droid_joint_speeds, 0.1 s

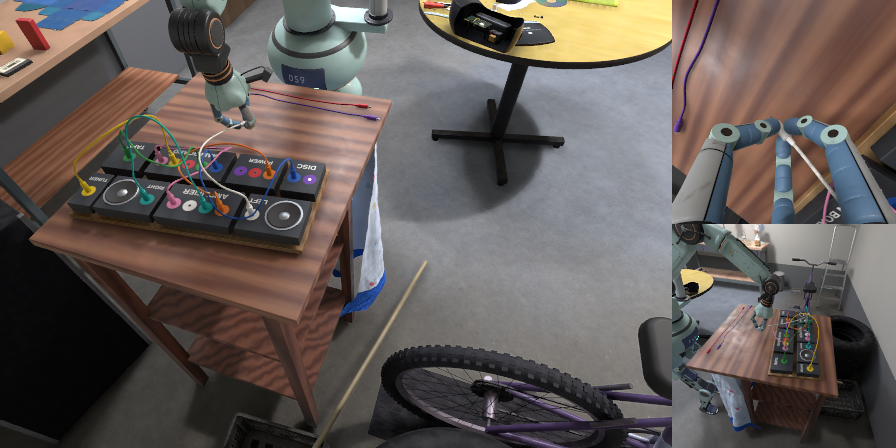R joints -1 32 88 0 67 0, 467 12 919, -27 0 -96, 96 2 -27, 10, tips 0 -13 144, 9 3 145, -14 7 146. Torso joints 245. Base. Camera 1146 456 1478, -60 -21 -77, -27 96 -5

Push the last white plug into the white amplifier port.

[0.00, 0.00, 0.00, 0.00, 0.00, 0.00, 1.00, 0.000, 0.000, 0.000, 0.000, 0.000, 0.000, 0.000, 0.000, 0.000, 0.000, 0.000, 0.000, 0.00]
